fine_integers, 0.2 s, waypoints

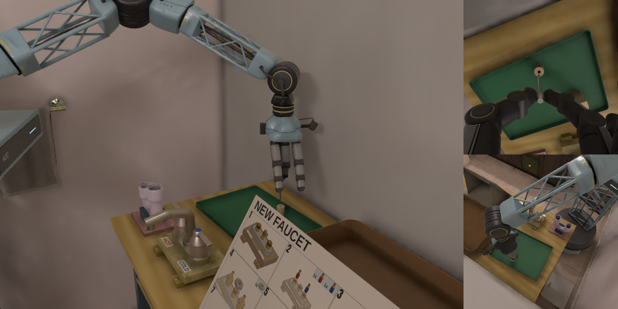R 876 76 952, 1 1 -100, -1 -100 -1, 7, tips 0 -17 176, 30 112 167, 0 13 178, -30 112 167. Camera 597 -1047 1453, 11 93 -36, 99 -12 -1
87577,7644,95201,-31358,228,-84,729,0,-1735,17550,3034,11161,16710,0,1323,17779,-3034,11199,16700

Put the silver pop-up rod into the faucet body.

84876,5539,99497,-31346,9,1,0,0,-687,17154,3034,10351,17208,0,-354,17034,-3034,10392,17197
